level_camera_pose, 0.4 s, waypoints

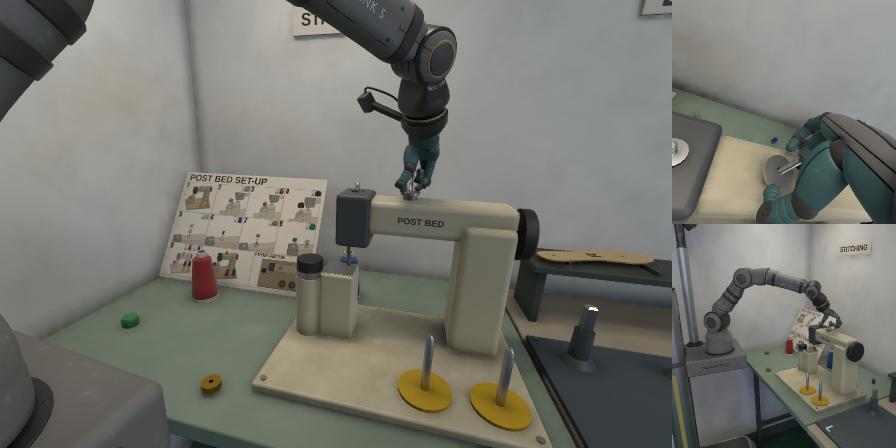R 130 87 522, -19 98 5, 65 9 75, 28, tips 12 10 91, 14 65 91, 5 36 60. Base. Camera 367, 1 27 96, 100 -2 0
R532522381481598505565509575028t500500500i500500500m500500500 B500500500

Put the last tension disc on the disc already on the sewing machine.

R532520380481598505565509575025t501503500i500501500m500500502
